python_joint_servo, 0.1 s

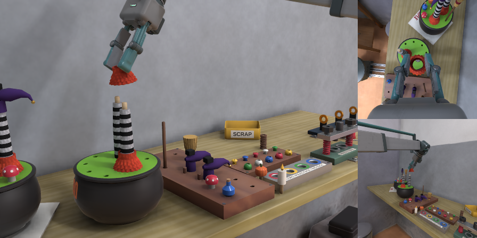R joints -7 100 271 262 36 -99 95, 1003 242 1070, -8 58 -81, 99 13 0, 32. Torso joints 586. Camera 315 629 1152, 77 -59 -24, -61 -79 -3
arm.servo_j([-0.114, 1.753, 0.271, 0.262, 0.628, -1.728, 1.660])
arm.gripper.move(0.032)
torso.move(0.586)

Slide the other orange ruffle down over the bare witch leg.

arm.servo_j([-0.105, 1.727, 0.261, 0.252, 0.728, -1.624, 1.743])
arm.gripper.move(0.025)
